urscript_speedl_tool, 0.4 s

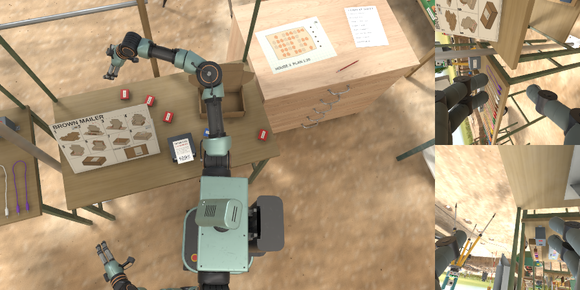R -397 1261 785, -58 80 12, 4 18 -98, 96, tips 0 -57 146, 12 56 147, -12 56 147. L -370 1417 29, -52 49 70, 24 87 -43, 44, tips 0 31 145, 12 -30 147, -12 -30 146. Base. Camera 1601, 6 95 32, 100 -6 0

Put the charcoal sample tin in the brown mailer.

speedl(in_tool([0.131, -0.130, 0.027, 0.10, 0.00, 0.09]), a=5) # right
rq_move(60) # right
set_thumb([0.000, 0.000, 0.000]) # right
set_index([0.000, 0.000, 0.000]) # right
set_middle([0.000, 0.000, 0.000]) # right
speedl(in_tool([0.000, 0.000, 0.000, 0.00, 0.00, 0.00]), a=5) # left
rq_move(167) # left
set_thumb([0.000, 0.000, 0.000]) # left
set_index([0.000, 0.000, 0.000]) # left
set_middle([0.000, 0.000, 0.000]) # left
set_base([0.000, 0.000, 0.000])
